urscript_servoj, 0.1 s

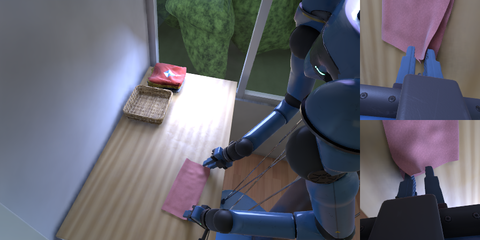R joints -55 -31 106 -32 -53 -19, 296 -72 27, 59 10 -80, 81 -6 59, 18. L joints 8 -36 109 24 -41 -119, 312 187 27, 57 -19 -80, -81 6 -59, 18. Torso joints 767. Base. Camera 264 551 1036, 18 -64 -75, -95 -31 3
servoj([-0.9642, -0.5327, 1.8570, -0.5667, -0.9219, -0.3236]) # right
rq_move(206) # right
servoj([0.1376, -0.6357, 1.9025, 0.4186, -0.7209, -2.0711]) # left
rq_move(207) # left
set_torso([0.767])
set_base([0.000, 0.000, 0.0000])

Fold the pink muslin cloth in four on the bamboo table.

servoj([-0.9729, -0.5508, 1.8871, -0.5066, -0.9375, -0.3509]) # right
servoj([0.1804, -0.6503, 1.9280, 0.4307, -0.7908, -2.1051]) # left
rq_move(199) # left
